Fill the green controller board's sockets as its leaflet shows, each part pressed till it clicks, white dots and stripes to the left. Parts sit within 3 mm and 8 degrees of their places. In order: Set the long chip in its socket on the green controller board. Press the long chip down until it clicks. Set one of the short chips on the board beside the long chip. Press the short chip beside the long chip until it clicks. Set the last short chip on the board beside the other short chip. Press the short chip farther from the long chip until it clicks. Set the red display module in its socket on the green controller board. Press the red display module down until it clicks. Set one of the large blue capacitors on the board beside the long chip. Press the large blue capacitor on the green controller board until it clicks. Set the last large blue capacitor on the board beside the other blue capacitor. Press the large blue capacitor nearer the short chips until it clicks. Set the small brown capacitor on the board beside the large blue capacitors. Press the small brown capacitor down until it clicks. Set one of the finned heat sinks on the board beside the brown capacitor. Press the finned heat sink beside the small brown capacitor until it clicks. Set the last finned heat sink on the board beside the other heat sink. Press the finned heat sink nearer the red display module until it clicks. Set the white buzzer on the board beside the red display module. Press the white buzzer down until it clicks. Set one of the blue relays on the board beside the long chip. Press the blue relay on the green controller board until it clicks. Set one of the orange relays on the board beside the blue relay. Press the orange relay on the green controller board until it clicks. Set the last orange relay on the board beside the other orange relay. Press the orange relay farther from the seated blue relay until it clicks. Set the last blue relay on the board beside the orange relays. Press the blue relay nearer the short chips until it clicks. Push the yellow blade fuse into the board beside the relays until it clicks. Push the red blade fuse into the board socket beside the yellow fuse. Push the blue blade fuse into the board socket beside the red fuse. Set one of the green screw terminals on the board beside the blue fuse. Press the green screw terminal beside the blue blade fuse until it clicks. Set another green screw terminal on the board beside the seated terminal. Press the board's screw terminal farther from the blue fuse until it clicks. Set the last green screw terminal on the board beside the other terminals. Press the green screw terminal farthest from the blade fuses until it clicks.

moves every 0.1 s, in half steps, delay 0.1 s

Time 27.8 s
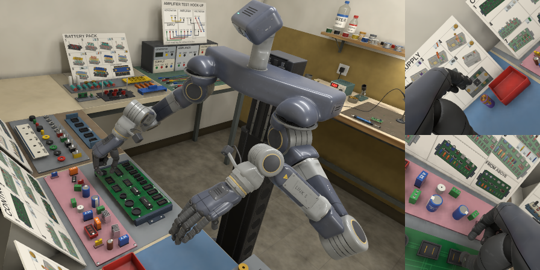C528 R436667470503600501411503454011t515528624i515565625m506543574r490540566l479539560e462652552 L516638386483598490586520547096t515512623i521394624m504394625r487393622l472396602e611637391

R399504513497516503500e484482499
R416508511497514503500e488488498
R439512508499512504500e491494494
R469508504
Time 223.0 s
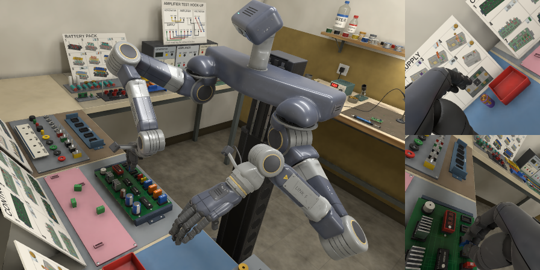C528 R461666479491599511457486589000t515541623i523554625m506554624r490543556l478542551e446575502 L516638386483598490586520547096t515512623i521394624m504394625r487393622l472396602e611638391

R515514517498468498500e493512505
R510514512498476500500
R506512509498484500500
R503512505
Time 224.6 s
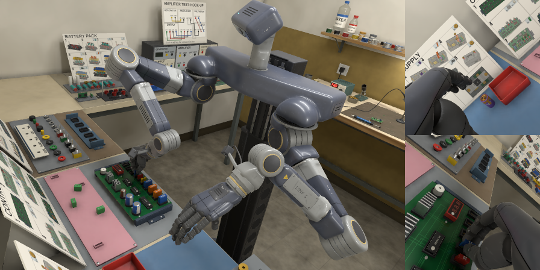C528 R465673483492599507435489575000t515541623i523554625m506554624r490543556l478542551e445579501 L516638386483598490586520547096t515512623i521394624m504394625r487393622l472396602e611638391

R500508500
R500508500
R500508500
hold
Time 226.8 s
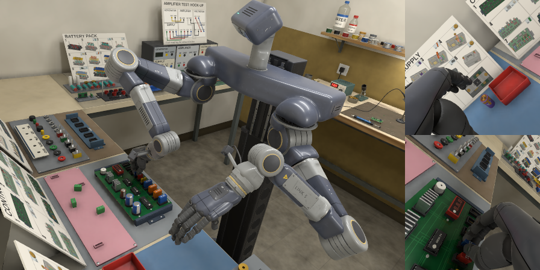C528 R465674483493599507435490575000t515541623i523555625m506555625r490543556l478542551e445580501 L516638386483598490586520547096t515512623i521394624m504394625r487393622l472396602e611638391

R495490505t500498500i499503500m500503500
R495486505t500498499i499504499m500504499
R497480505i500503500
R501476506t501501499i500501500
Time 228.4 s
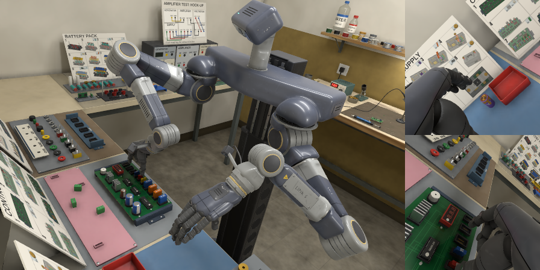C528 R464668484492599507435489575050t515504626i520594627m505542593r490540564l479539558e446575504 L516638386483598490586520547096t515512623i521394624m504394625r487393622l472396602e611638391

Rm501500493r500500501l500500501
hold
hold
R484492486t500513501i500492500
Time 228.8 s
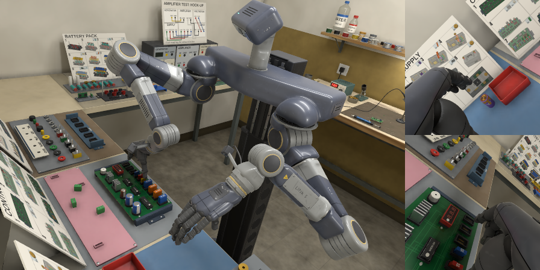C528 R464668484492599507435489575070t515488623i516602625m506544575r490540566l478539559e446575504 L516638386483598490586520547096t515512623i521394624m504394625r487393622l472396602e611638391

R466488468498502498500t500517501i500488500
R448488448497504495500t500515501
R432492434497506495500t500513500i500489500
R424496427497506497500t499514500i499487500
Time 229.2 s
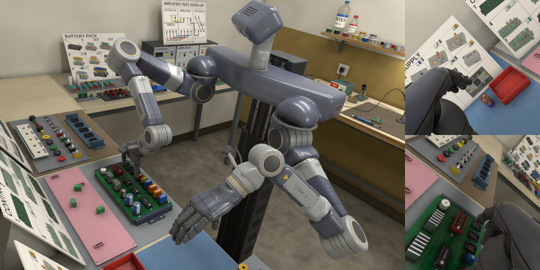C528 R457666477494600507436491576049t515503624i516591625m507544575r490540566l478539559e445574506 L516638386483598490586520547096t515512623i521394624m504394625r487393622l472396602e611638391

R420500424495506497500t500514500i500487500
R419502421495506497500t500511500i500488500
R419502421495506497500t500505500
R422506424494506499500t501510498i501487498m500500498r500500499l501500499
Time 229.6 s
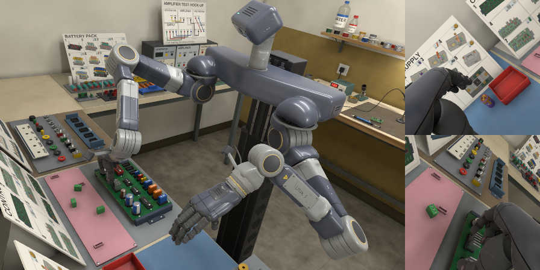C528 R440666460498600504440495580027t515518624i515576625m507544575r490540566l478539559e446578501 L516638386483598490586520547096t515512623i521394624m504394625r487393622l472396602e611638391

R427510429494506499500t500499500i500497500m499500500r500500501l501500500
R441516442494504499500t500502500i499499500
R457520460496502499500t501514497i501486497m500500499r500500499l500500499
R479514481t500501500i499500500m501500500r499500500l500500501
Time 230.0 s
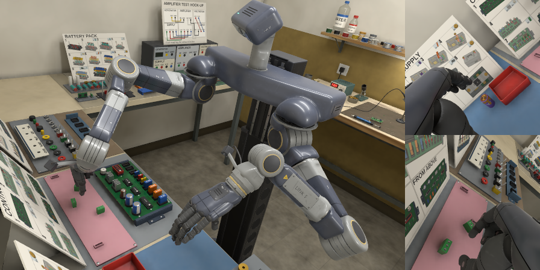C528 R424669445500600501443499582019t515522624i516569625m506544574r490540566l479539559e448587492 L516638385483598490586520547096t515512623i521394624m504394625r487393622l472396602e611638391

R495504495t501511497i502489497m500500499r500500499l500500499
Rt499493502i499509502m500500501r500500501l500500501
hold
hold
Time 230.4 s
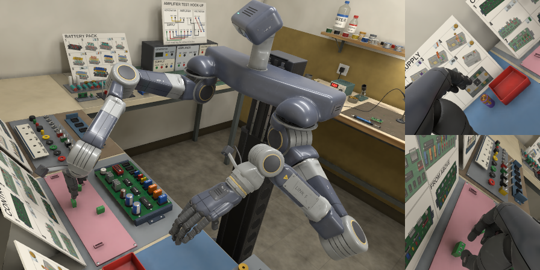C528 R421670442500600501444500583007t516531622i516561623m506544573r490540566l479539559e449589490 L516638386483598490586520547096t515512623i521394624m504394625r487393622l472396602e611638391

hold
hold
hold
hold
R502512502498502500500
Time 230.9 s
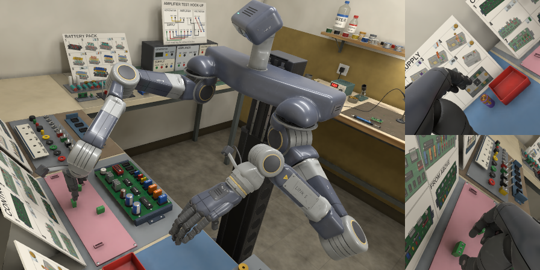C528 R421670442500600501443500583018t515524625i515570626m506544574r490540566l479539560e449589490 L516638386483598490586520547096t515512623i521394624m504394625r487393622l472396602e611638391

R501524504
R501530504
R500532502500502500500t500506500i500495500
R502524502
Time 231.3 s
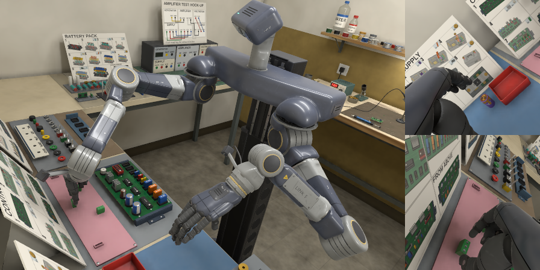C528 R421675442500600500444500583018t515524625i515570626m506544574r490540566l479539560e449592489 L516638386483598490586520547096t515512623i521394624m504394625r487393622l472396602e611638391

R502512502t500506500i500494500
Rt500505500i500494500
Rt500501499i500498499
Rt501505498i501494498m500500499r500500499l500500499
R502498502t501510497i501491497m500500497r500500497l500500497
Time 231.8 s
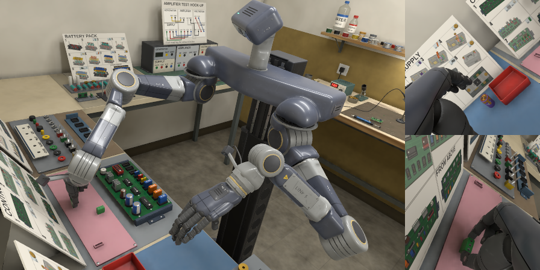C528 R421678442500600500445500583010t515529625i515564626m506544574r490540566l479539560e449594488 L516638386483598490586520547096t515512623i521394624m504394625r487393622l472396602e611638391

R505480507500504500500t501512497i501489497l501500497
R509460514500510500500m500500497r500500497
R524448532500526500500i502489497m500500497r500500497l501501498
R541444550500542500500m500500497l501500498
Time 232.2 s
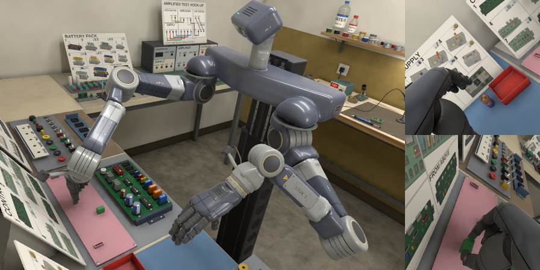C528 R422676442500600500447500585009t515530624i515563625m506544572r490540564l479539557e448592490 L516638385483598491586519547096t515512623i521394624m504394625r487393622l472396602e611638391

R552452564500554500500m500500497r500500497l500500498
R558466572500560500500m500500497r500500497l500500498
R560478574500564498500
R560484574500564498500m500500497r500501497l500501498
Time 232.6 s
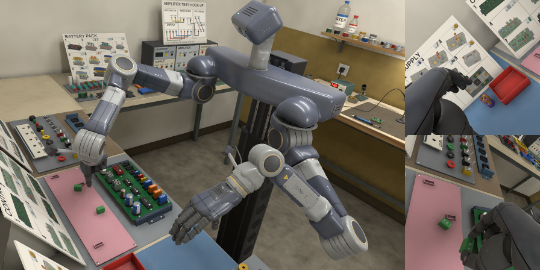C528 R432664455499600500483500598009t515530624i516563625m507544568r490540560l479540554e445585499 L516638386483598490586520547096t515512623i521394624m504394625r487393622l472396602e611638391

R562492574500564498500
R562498574500564498500m500500497l500501498
R560504574500564498500
R560510574500564498500m500501498r500501499l500501499
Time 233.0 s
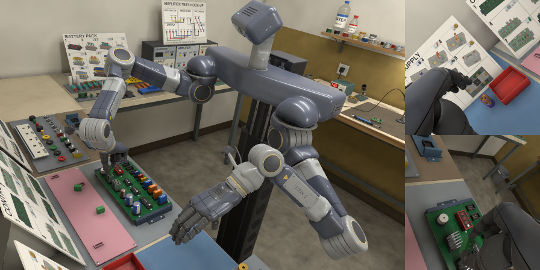C528 R445662471500600499530501595009t515530624i516563625m507544565r490541557l479541552e441583514 L516638386483598491586520547096t515512623i521394624m504394625r487393622l472396602e611638391

R559520570500562498500
R552530562500556498500e497506571
R538536545501540496500r499501499e498512547
R523536527500524498500
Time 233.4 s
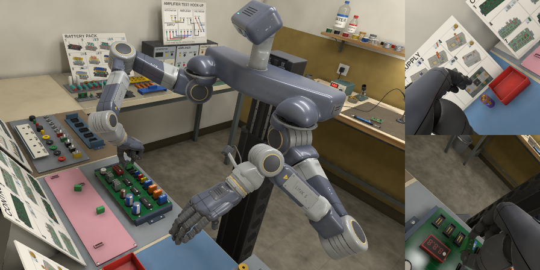C528 R457667485500600500569500573009t515530624i516563625m507545563r490542557l478542551e439583531 L516638386483598490586520547096t515512623i521394624m504394625r487393622l472396602e611638391

R512522513
hold
hold
hold
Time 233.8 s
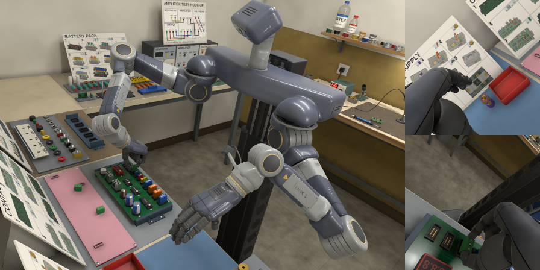C528 R460672489500600500576500565009t515530624i516563625m507545563r490542556l478542551e439585535 L516638386483598490586519547096t515512623i521394624m504394625r487393622l472396602e611638391

R502502500502502500500
R500506500502504500500
R500508500502504500500
R500508500t501508498i501492498r500501500
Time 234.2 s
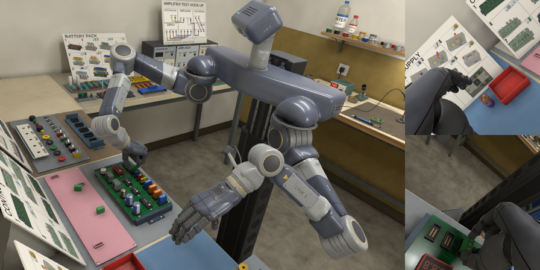C528 R460672489500600501577499564009t515530624i516563625m507545563r490542556l478542551e439585534 L516638386483598490586520547096t515512623i521394624m504394625r487393622l472396602e611638391

R502508500t500503499i500497499
R502506502t500499500i500501500r500499500
Rt500498500i500502500r500499500
Rt500497500i500503500
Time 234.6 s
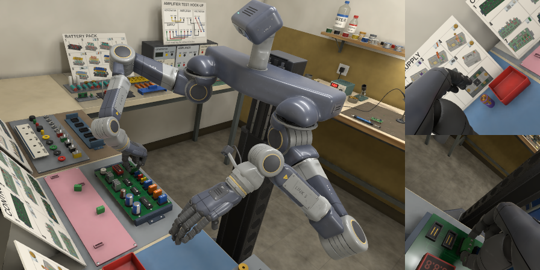C528 R460674489500600502577499563011t515529624i515564625m507545563r490542556l478542551e438586533 L516638386483598490586520547096t515512623i521394624m504394625r487393622l472396602e611638391

Rt500496500i500504500
R502498500t500495500i500505500m500499505r500500503l501498502
R502496500m500499506r500499504l501497503
R502492502t500496500i499504500m500500507r500499507l500498505
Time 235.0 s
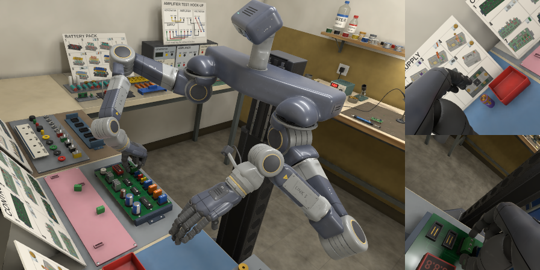C528 R460674489500600502577499563018t515524624i515569625m507544565r490541558l479541552e438586533 L516638386483598490586520547096t515512623i521394624m504394625r487393622l472396602e611638391

R500482502m500500506
R498472500i500502500m500500505r500500504l500500503
R491478494498500500500m499500502r500500502
R483490486m499500502r500500502l501500502
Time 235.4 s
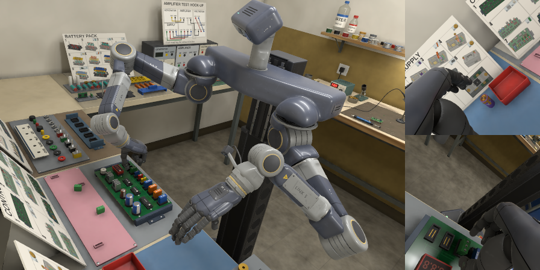C528 R460670488500600501577499563022t515521624i515573625m507544572r490541564l478539557e439584534 L516638386483598490586520547096t515512623i521394624m504394625r487393622l472396602e611638391

R477500481498500500500r500500502
R477506481l501500502
R486512491
R496516499l500500501
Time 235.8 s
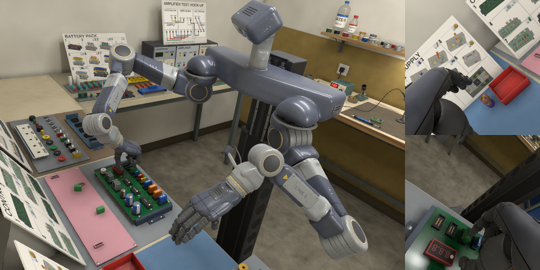C528 R455670485501600500577499563022t515521624i515573625m506544574r490541566l479539559e438585532 L516638386483598490586520547096t515512623i521394624m504394625r487393622l472396602e611638391

R500520502
R498526502
R496532501i499502501
R496536501i499503502
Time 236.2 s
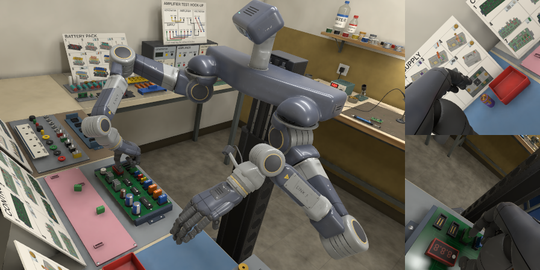C528 R455671485502600502577497563021t515521624i516571624m506544574r490541566l479539560e438586530 L517638386483598490586520547096t515512623i521394624m504394625r487393622l472396602e611638391

hold
R494534499i499504503
Ri499505503
Ri499506503
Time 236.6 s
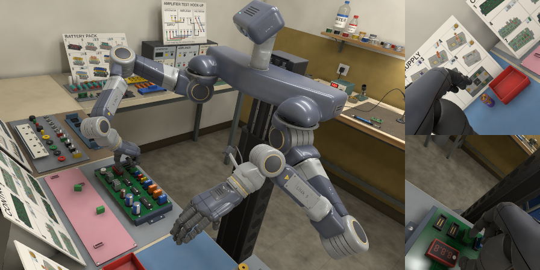C528 R455671485503600503577496563021t515521624i515570624m506544574r490541566l479539560e438587530 L517638386483598490586520547096t515512623i521394624m504394625r487393622l472396602e611638391

R496532499
R498512498i499507502
R498492498492498507500t500503500i499502502
R493482494493482505500t501505499i500496499r500500499
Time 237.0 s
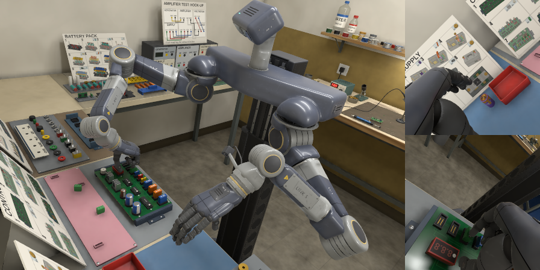C528 R454671484502600502577497564022t515521624i515573626m506544574r490541566l479539560e438587530 L516638386483598490586520547096t515512623i521394624m504394625r487393622l472396602e611638391

R488474491495464503500t501510499i501488498m500500498r500500497l500500498
R479478485498448502500t500501500i500497499m500500501r500499500l501500500
R473486482500438502500t500498501r500500501
R470490479500434502500l500500501
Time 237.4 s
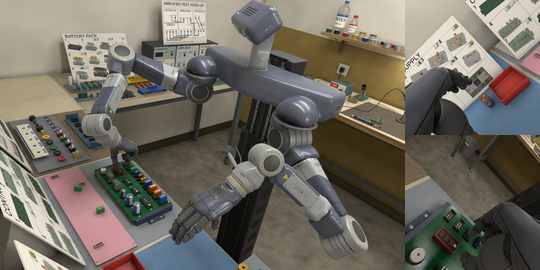C528 R450667481501600500554500584013t515527624i515567625m506544573r490540565l479539559e439584526 L516638386483598490586520547096t515512623i521394624m504394625r487393622l472396602e611638391

R466492478500434500500
R467496481500432500500t500499500
R469498481500432502500
R469498481500432502500
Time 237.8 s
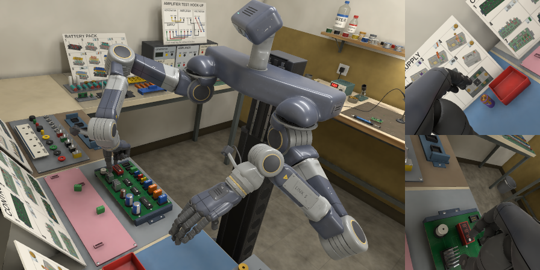C528 R443665477501600500506500600018t515524624i515570625m506544574r490540566l478539560e440582517 L516638386483598490586519547096t515512623i521394624m504394625r487393622l472396602e611638391

R467496481500432500500
R467498481500432500500
R467500481498434500500
R469502481500434500500
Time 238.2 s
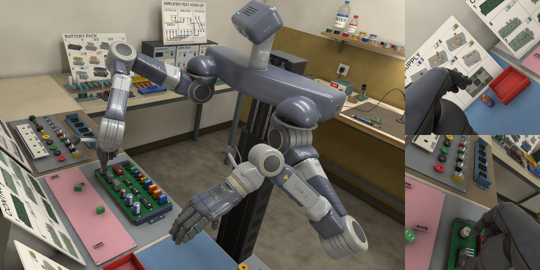C528 R436665472501600500456500590018t515524624i515570625m506544574r490540566l478539560e441579515 L516638386483598490586520547096t515512623i521394624m504394625r487393622l472396602e611638391

R467502481500432502500
R467502481498432502500
R469502481498432500500e497496532
R469504481500432500500e491510541
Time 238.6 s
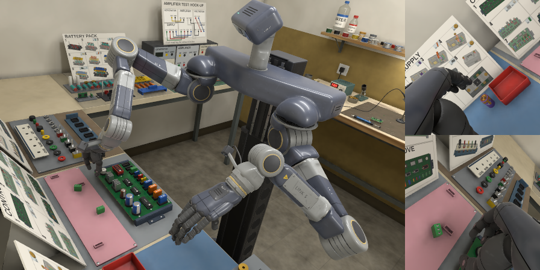C528 R429665468500600500422500562018t515524624i515570625m506544574r490540566l478539560e442576517 L516638386483598490586520547096t515512623i521394624m504394625r487393622l472396602e611638391

R469508481500434500500e487524550
R469510481498434502500e488530555
R469512483498438502500
R476514487500450500500
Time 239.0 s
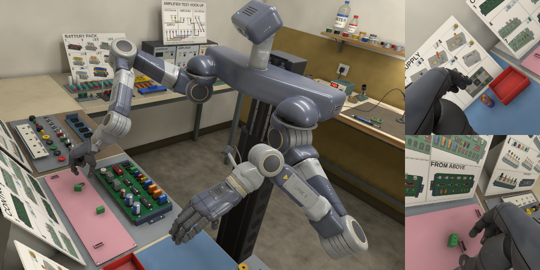C528 R422667463500600500401500516018t515524624i515570625m506544574r490540566l478539560e440580528 L516638386483598490586520547096t515512623i521394624m504394625r487393622l472396602e611638391

R484518490500462500500
R491512494498478500500
R498504500
hold
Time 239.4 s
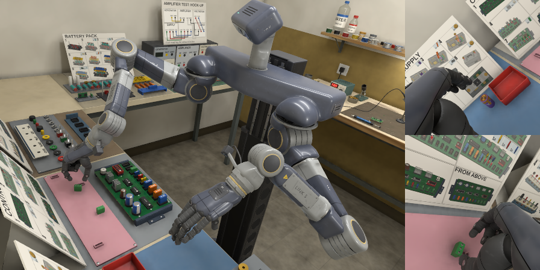C528 R418670460501600500401501486018t515524624i515570625m506544574r490540566l478539560e439581533 L516638386483598490586520547096t515512623i521394624m504394625r487393622l472396602e611638391

hold
R502512502
R502524502
R502532502
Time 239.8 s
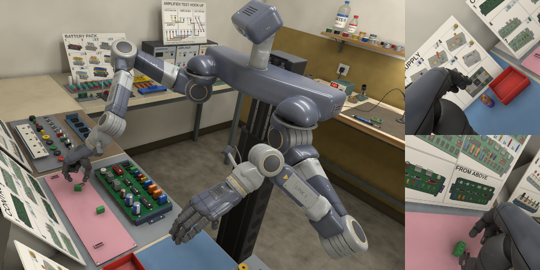C528 R418672460501600500401501486018t515524624i515570625m506544574r490540566l478539560e439582533 L516638386483598490586520547096t515512623i521394624m504394625r487393622l472396602e611638391

R502532502t500504500i500496500
R502524500t500505500i500495500
R502512500t500505500i500495500
R502504502t500504500i500495500
